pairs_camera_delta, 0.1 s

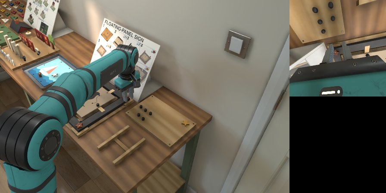R -77 2 1137, -1 75 67, -71 46 -53, 26. Base. Camera 1642, 0 -75 -67

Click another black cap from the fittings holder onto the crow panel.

position x=+54 y=+15 z=+18 rotation rx=+0.0 ry=+0.3 rz=-0.3 | base forward=+0 left=+0 turn_left=+0.0
